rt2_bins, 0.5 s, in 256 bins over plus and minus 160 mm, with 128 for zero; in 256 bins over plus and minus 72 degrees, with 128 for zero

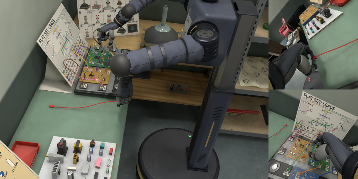R 513 -140 968, 3 31 -95, 100 -6 2, 13, tips 15 27 124, 15 67 125, 6 43 74, -10 40 66, -22 39 60. L 392 160 835, 3 0 -100, -3 -100 0, 2, tips 18 -34 106, 19 -57 108, 7 -45 63, -10 -42 56, -22 -42 51. Base. Camera 308 1279 1899, 1 -76 -65, -99 -8 7

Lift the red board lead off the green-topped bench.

0 137 193 128 130 129 130 221 128 128 128 128 128 128 128 128 128 128 128 128 128 128 128 124 128 226 127 118 130 254 128 128 128 128 128 128 128 128 128 128 128 128 128 128 128 128 128 128
